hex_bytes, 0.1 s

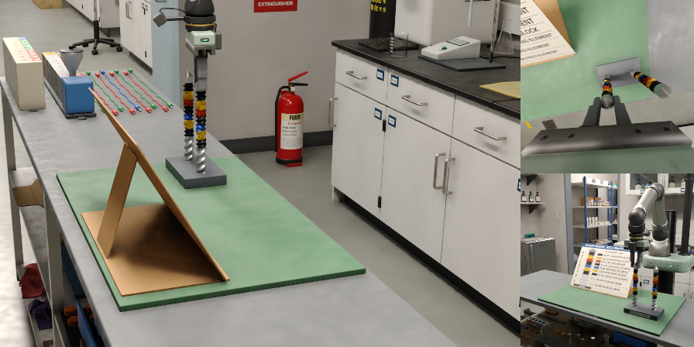R -126 415 1866, 1 100 0, -24 0 97, 23. Base. Camera 661, 0 32 95, 100 -1 0

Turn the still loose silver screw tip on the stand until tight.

8068018008037FEAC4FFE800800800
